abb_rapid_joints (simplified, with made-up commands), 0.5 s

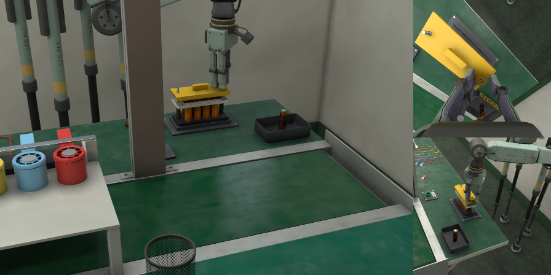R joints -55 110 84 99 69 93 -64, 722 18 124, 0 0 -100, -31 95 0, 31. Torso joints 547. Camera 1673 -971 633, -64 63 -45, 70 72 1
MoveAbsJ [-54.6,109.8,83.8,99.4,69.5,92.5,-64.4], v10, fine, tool0;
g_MoveTo 31.1;
Set_torso [547.1];

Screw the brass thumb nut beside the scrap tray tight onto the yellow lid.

MoveAbsJ [-54.6,110.7,84.6,99.5,68.8,91.7,-131.9], v10, fine, tool0;
